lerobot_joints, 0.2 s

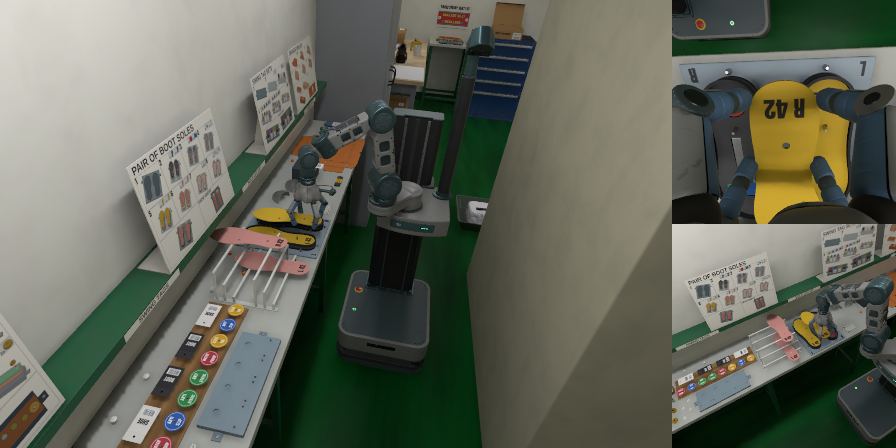R joints 34 33 3 124 -1 53 -19, 316 -367 944, 0 1 -100, 68 -73 0, 92, tips 0 -55 157, 55 0 157, 0 56 158, -55 0 157. Torso joints 577. Base. Camera 1645 -35 1855, -82 -13 -56, -20 98 5
{"j1.pos": 33.9, "j2.pos": 33.2, "j3.pos": 3.1, "j4.pos": 123.8, "j5.pos": -0.5, "j6.pos": 53.3, "j7.pos": -19.4, "grip.pos": 57, "thumb_x.pos": 0.0, "thumb_y.pos": -55.2, "thumb_z.pos": 157.4, "index_x.pos": 55.5, "index_y.pos": 0.0, "index_z.pos": 157.5, "middle_x.pos": 0.0, "middle_y.pos": 55.7, "middle_z.pos": 157.7, "ring_x.pos": -55.3, "ring_y.pos": 0.0, "ring_z.pos": 157.5, "t1.pos": 577.4, "forward.pos": 0.0, "left.pos": 0.0, "turn_left.pos": 0.0}

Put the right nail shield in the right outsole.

{"j1.pos": 35.7, "j2.pos": 33.6, "j3.pos": 5.2, "j4.pos": 124.5, "j5.pos": -0.1, "j6.pos": 50.2, "j7.pos": -21.8, "grip.pos": 48, "thumb_x.pos": 0.0, "thumb_y.pos": -49.2, "thumb_z.pos": 157.0, "index_x.pos": 45.5, "index_y.pos": -1.0, "index_z.pos": 156.5, "middle_x.pos": 2.0, "middle_y.pos": 47.7, "middle_z.pos": 156.8, "ring_x.pos": -49.1, "ring_y.pos": -1.0, "ring_z.pos": 157.4, "t1.pos": 577.5, "forward.pos": -0.1, "left.pos": 0.0, "turn_left.pos": 0.0}
